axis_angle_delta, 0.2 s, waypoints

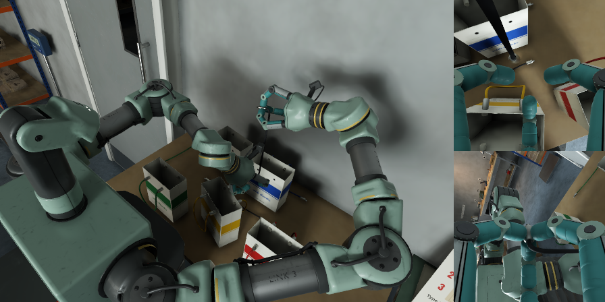R 516 -88 1372, -1 94 -34, -8 -34 -94, 6, tips 0 -12 132, 10 4 132, -9 4 133. L 494 -119 1119, 58 -22 -79, 7 -94 32, 36, tips 0 26 133, 23 -13 132, -22 -13 133. Base. Camera -44 -408 1801, 59 44 -68, 64 -76 6

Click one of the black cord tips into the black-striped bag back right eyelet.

right position: 0.0 0.0 0.0; gripper: 0.8; thumb: 0.0 1.6 -1.4; index: -2.4 -1.3 -2.2; middle: 2.4 -1.3 -2.3
left position: -1.3 1.0 1.6; rotation: -0.16 0.82 0.55 0.9; thumb: 0.0 0.0 0.0; index: 0.0 0.0 0.0; middle: -0.1 -0.1 0.0
base: 0.0 0.0 0.0
